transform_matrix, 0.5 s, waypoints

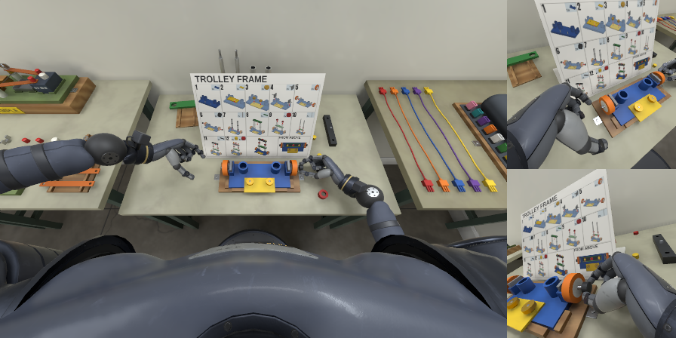R 408 -184 42, 15 87 -47, 97 -3 24, 7, tips 15 32 124, 16 63 125, 7 45 63, -10 43 56, -22 42 51. L 376 180 125, -27 -58 -77, -96 23 17, 48, tips 15 -4 124, 15 -89 126, 6 -44 74, -10 -41 66, -22 -40 59. Base. Head 0 63. Camera 113 0 612, 45 0 -89, 0 -100 0
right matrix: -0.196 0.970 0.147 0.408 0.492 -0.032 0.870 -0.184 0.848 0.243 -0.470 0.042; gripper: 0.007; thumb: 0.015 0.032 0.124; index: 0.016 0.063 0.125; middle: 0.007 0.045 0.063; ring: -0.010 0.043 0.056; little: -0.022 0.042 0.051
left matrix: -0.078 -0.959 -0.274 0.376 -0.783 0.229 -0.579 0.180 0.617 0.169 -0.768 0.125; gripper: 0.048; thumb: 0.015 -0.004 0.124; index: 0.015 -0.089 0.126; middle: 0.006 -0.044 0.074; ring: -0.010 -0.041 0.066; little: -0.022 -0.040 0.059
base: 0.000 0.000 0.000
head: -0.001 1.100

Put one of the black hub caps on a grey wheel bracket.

right matrix: -0.196 0.970 0.146 0.407 0.492 -0.032 0.870 -0.173 0.848 0.243 -0.471 0.041; gripper: 0.000; thumb: 0.017 0.049 0.118; index: 0.018 0.047 0.120; little: -0.022 0.042 0.050
left gripper: 0.047; index: 0.015 -0.090 0.126
